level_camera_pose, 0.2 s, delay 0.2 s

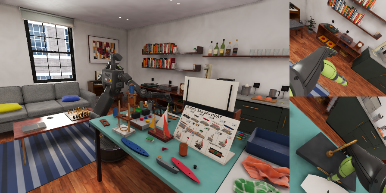R 360 594 1718, 6 99 -10, 69 3 73, 96, tips 19 -9 123, 22 107 124, 2 100 125, -15 99 122, -28 97 106. L -392 138 2516, 87 47 -11, -7 -10 -99, 96, tips 15 12 123, 21 -106 124, 4 -106 125, -13 -107 122, -28 -104 102. Base. Camera 1404, 1 24 97, 100 -3 0
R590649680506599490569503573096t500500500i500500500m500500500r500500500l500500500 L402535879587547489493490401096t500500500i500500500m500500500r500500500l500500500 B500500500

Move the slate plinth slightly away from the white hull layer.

R589646679505599490570504572082t495510500m501486500r501488501
